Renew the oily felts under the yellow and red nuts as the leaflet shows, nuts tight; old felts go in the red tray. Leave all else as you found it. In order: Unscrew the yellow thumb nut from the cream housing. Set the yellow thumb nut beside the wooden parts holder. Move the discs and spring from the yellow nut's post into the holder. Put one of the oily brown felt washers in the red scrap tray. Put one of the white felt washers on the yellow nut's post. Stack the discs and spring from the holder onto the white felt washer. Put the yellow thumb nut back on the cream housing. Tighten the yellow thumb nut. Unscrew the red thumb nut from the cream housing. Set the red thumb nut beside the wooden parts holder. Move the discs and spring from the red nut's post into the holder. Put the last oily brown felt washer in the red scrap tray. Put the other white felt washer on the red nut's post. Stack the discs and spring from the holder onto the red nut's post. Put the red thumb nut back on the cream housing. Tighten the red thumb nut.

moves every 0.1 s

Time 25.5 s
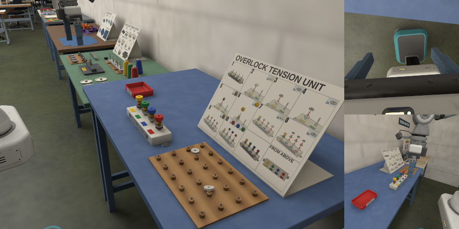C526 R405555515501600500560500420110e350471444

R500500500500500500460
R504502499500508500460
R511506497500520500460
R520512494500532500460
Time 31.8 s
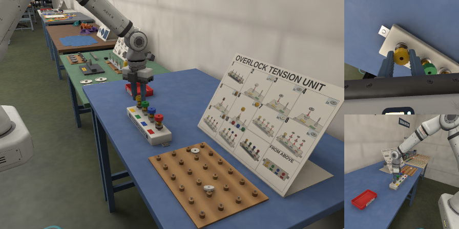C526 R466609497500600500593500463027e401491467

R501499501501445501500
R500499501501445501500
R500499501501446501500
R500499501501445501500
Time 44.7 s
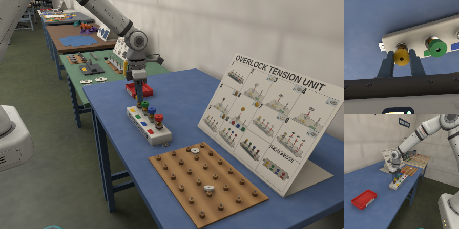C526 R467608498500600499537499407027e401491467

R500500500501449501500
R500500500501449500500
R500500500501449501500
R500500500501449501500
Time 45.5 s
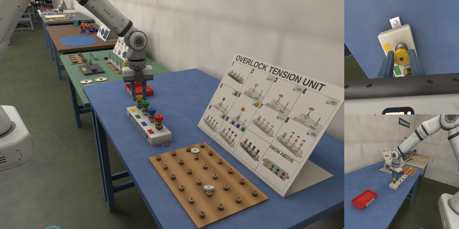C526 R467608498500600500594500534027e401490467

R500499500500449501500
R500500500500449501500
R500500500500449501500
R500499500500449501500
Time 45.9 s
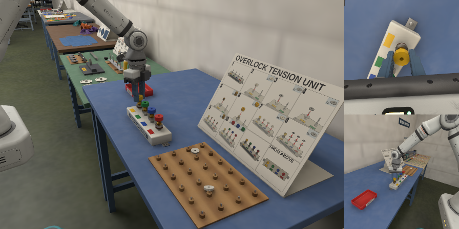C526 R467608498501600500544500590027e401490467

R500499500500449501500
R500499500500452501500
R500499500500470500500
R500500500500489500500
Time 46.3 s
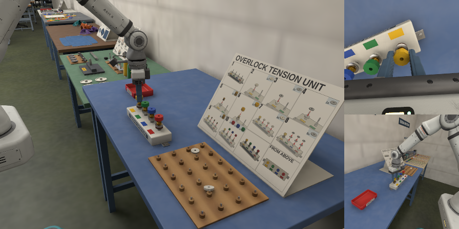C526 R467608498500600500482500598027e401490467

hold
hold
R500500500500501500514
R500500500500505500511
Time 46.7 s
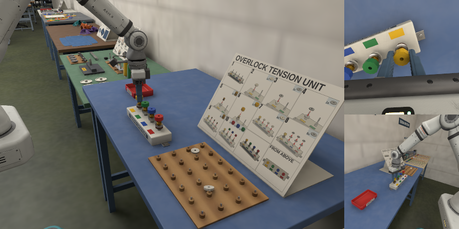C526 R467608498500600500481500598027e401490467

R500500500500522500500
R500500500500542500500
R500499500500551500500
R500499500500553500500
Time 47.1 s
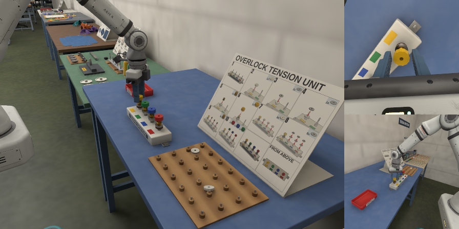C526 R467608498500600500541500591038e401490467

R500500500500553500500
R500500500499553500500
R500500500499553500500
R500500500500553500500
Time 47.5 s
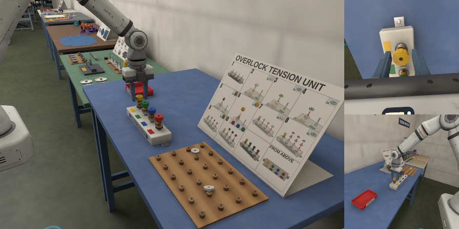C526 R467608498500600500590500543038e401491467

R500500500500553500500
R500500500500554500500
R499500500500554500500
R499500500499553500500
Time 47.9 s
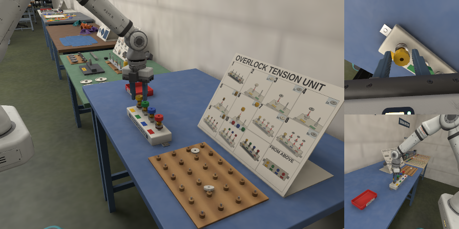C526 R467608498500600500593500464038e401490467

R500499500499553500500
R500500500500553500500
R500500500500553500500
R500500499500553500500
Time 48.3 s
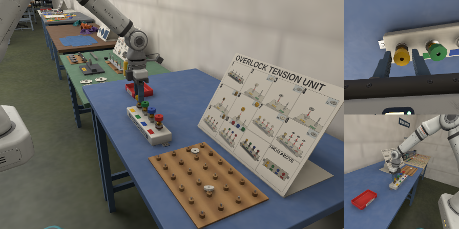C526 R467608498500600500530500405038e401491467

R500500500500553500500
R500499500500553500500
R500499500500553500500
R500500500499553500500
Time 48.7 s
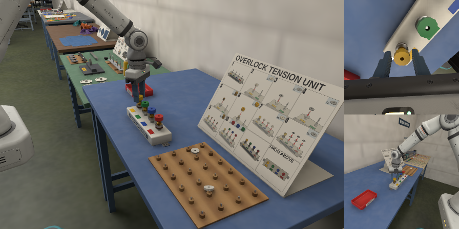C526 R467608498500600500462500408038e401490467

R500500500499553500500
R500500500500552500500
R500500500500542500500
R500500500500530500500
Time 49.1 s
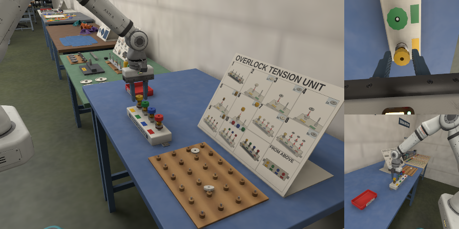C526 R467608498499600500408499462038e401491467

R500500500500516499500
hold
R499499500500501500500
R500500500500500500478
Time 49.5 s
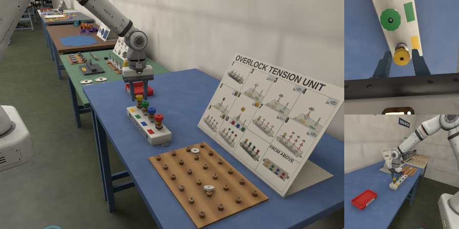C526 R467608498500600500404500471038e401490467

R500500500
hold
hold
hold
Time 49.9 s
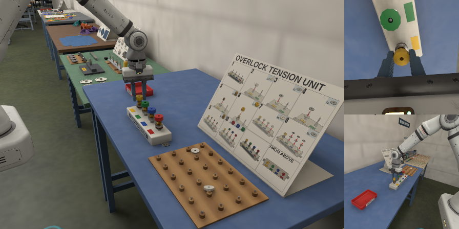C526 R467608498500600500404500471027e401490467

hold
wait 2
R500499500500497500500
R500499500500479500500
R500499500500459500500
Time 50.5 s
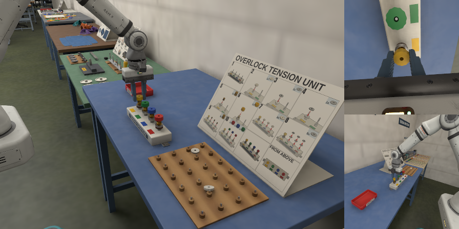C526 R466608498500600500413500451027e401490467

R500499500500450500500
R500499500500449501500
R500499500500449501500
R500499500500449501500
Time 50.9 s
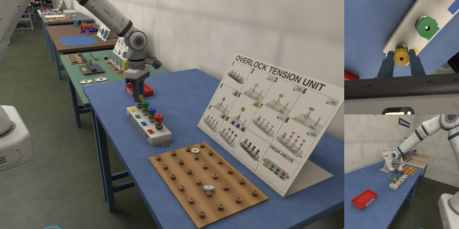C526 R466608498500600500472500404027e401490467

R501499500500449501500
R501499500500449501500
R501499500501449500500
R501499500501449500500
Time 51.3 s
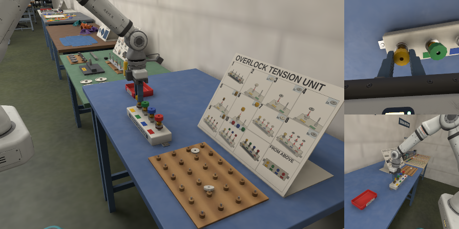C526 R466608498500600500546500411027e401490467

R501499501501449500500
R500499501501449500500
R500499501501449500500
R500499501501449501500
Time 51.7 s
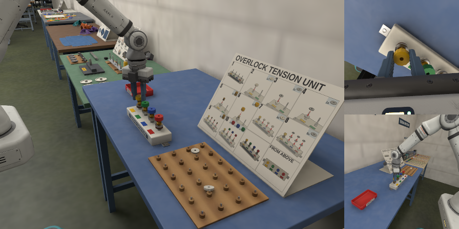C526 R467608498500600500595499468027e401490467

R500499501501449501500
R500499501501449501500
R500499501501449501500
R500499501501449501500
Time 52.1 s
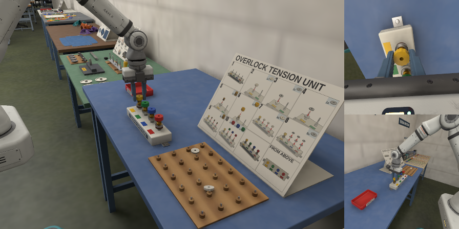C526 R467608498500600500590500543027e401490467

R500499501501449501500
R500499501500449501500
R500499501500449501500
R500499501500449501500
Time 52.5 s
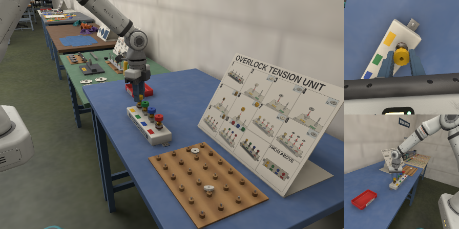C526 R467608498500600500535500594027e401490467

R500499501500449501500
R500500500501453500500
R500498500501471500500
R500497500500490500500
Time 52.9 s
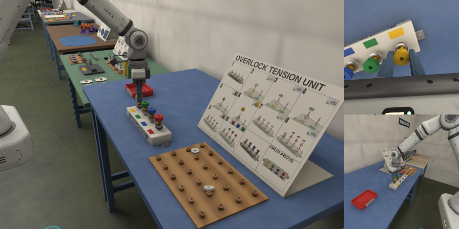C526 R467607498500600500481500598027e401490467

R500497500500498500500
hold
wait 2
R500499500
R500497500
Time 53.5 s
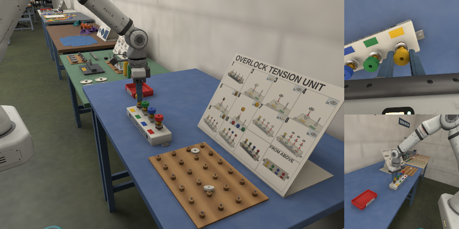C526 R467607498500600500480500598027e401490467

R500493500
R500490498500502500500
R505486489500512500500
R511483477500523500500
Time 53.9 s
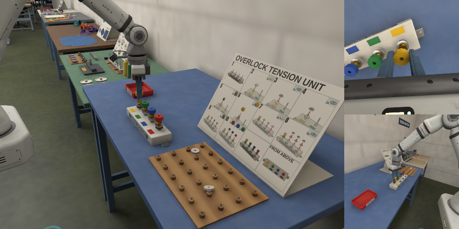C526 R467603496500600500488500599027e399489465

R517483465500534500500
R520487457500542500500
R522491453499546500500
R523494452499546500500
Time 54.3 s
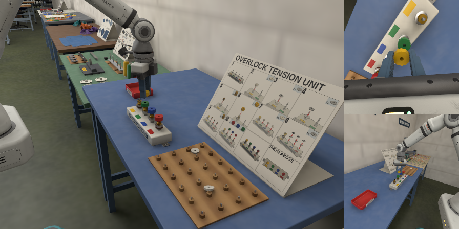C526 R476597479500600501546500589027e401488457

R523497452499546500500
R523499452499546500500
R523501452499546500500
R522504452499546500500
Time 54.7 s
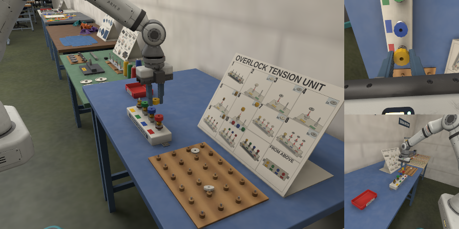C526 R486596457500600500592500539027e406490449

R522508453499546500500
R522512454499547500500
R521518456499547500500
R520524459499546499500
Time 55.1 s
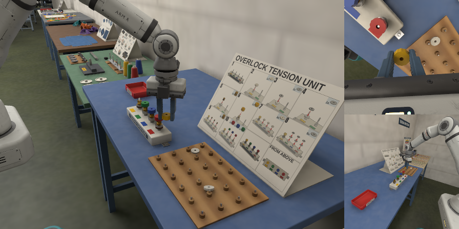C526 R496601437499600500595501470027e415497440

R515529469499546499500
R510530479500545500500
R505526489500538500500
R503519495499529499500
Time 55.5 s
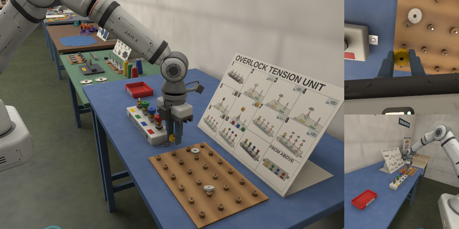C526 R501614427499600501558501418027e423505435

R500512499499516500500
R499506500500505500500
R500503500
hold
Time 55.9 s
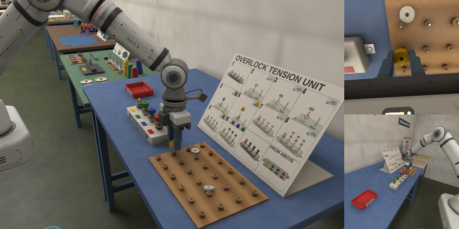C526 R501617427500600500545500411027e424507435

R500500500500500500500
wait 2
R499502499
R498505498
R498506497
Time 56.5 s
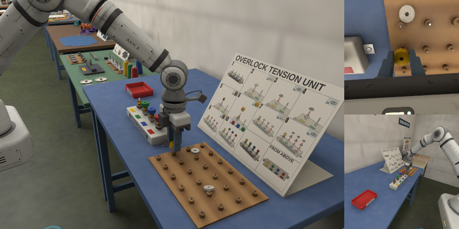C526 R500619426500600500545500411027e424507434

R499504498
R500505499
R500506500
R500505500
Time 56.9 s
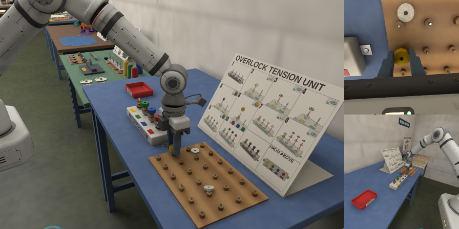C526 R500621426500600500545500411027e425508434

R499503500
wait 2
R500500500
hold
R500500500500500500515
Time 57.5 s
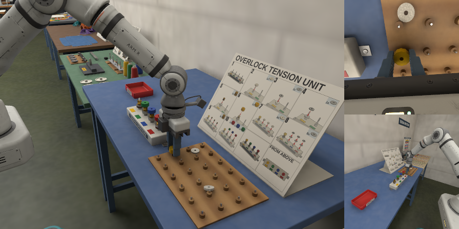C526 R500622426500600500545500411027e425508434

R500500500500500500511
hold
hold
hold
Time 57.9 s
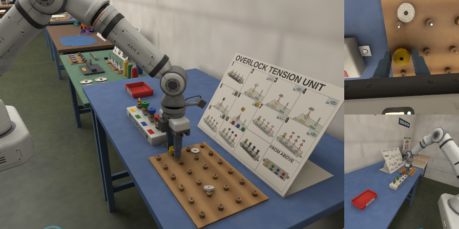C526 R500622426500600500545500411038e425509434

hold
R500499500
R500494500
R500489500
R500483500
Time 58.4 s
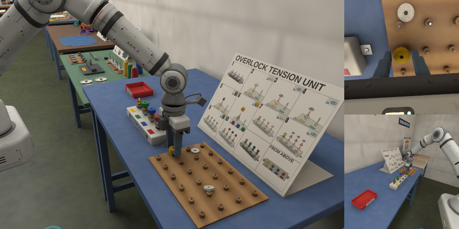C526 R500620426500600500545500411038e425507434

R500478501
R497472506
R493468514
R487469528
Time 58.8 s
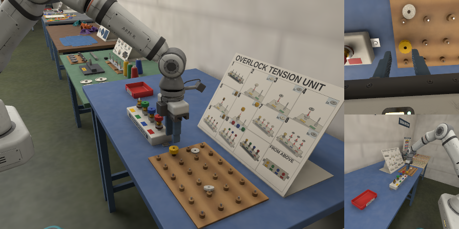C526 R499608429500600500545500411038e419501436

R482473540
R478480547500501500500
R477486549
R477491549
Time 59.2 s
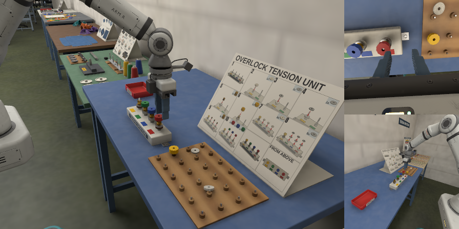C526 R490599448501600500545500410038e410493445

R477494550
R476496551
R476498551
R476501550
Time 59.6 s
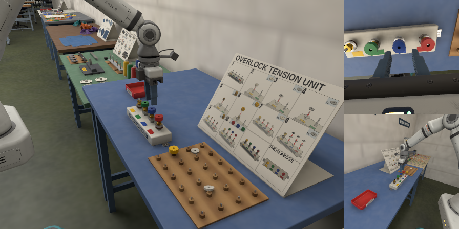C526 R479597470500600500545500410038e403488454

R477503550
R478506548
R479509545
R483513535
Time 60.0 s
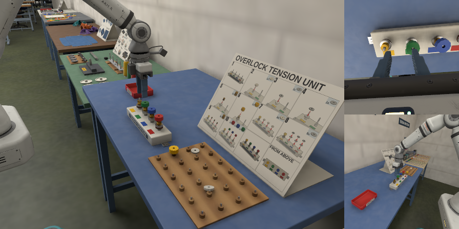C526 R470600491500600500545500410038e399488463

R488516524500501500500
R494521512
R499525504
R500524500
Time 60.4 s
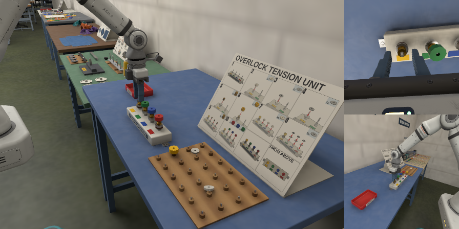C526 R466609498500600499544499410038e402491468

R500518499
R500510500
R500504500
hold
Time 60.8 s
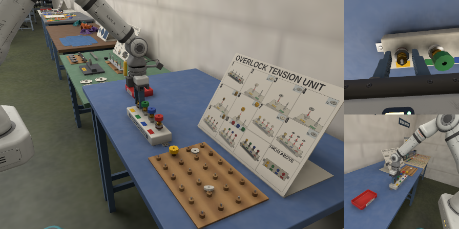C526 R467614498500600500544500410038e404493469

hold
R500500500500500500486
hold
hold
